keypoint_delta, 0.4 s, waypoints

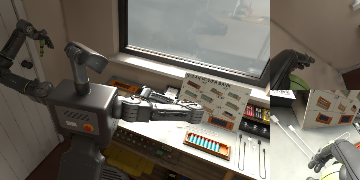R 179 931 922, -3 100 -1, 98 3 21, 14, tips 15 32 125, 24 62 125, 6 62 125, -10 41 66, -22 39 59. L -560 611 1174, 0 100 0, -24 0 -97, 96, tips 15 12 123, 21 -106 124, 4 -106 125, -13 -107 122, -28 -104 102. Base. Camera 1006, 2 62 79, 100 -3 0

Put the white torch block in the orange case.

R360500571505501491507500513t500500500i500500500m500500500r500500500l501500499 L499501501 B500500500
